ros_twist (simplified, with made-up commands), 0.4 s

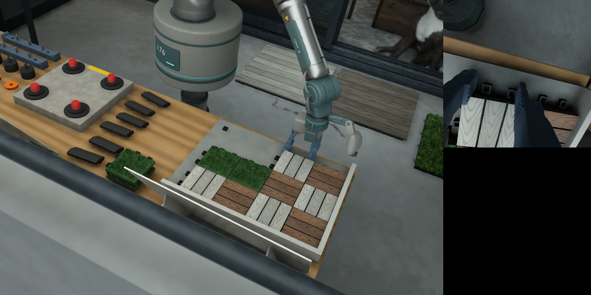R 165 696 25, -4 8 -100, -28 95 9, 66. Base. Camera 1064 1111 919, -55 -48 -68, -71 70 8

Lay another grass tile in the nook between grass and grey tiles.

twist: {linear: {x: -0.002, y: -0.005, z: 0.050}, angular: {x: 0.00, y: 0.00, z: 0.00}}
gripper: {position: 0.066}
cmd_vel: {linear: {x: 0.000, y: 0.000}, angular: {z: 0.000}}
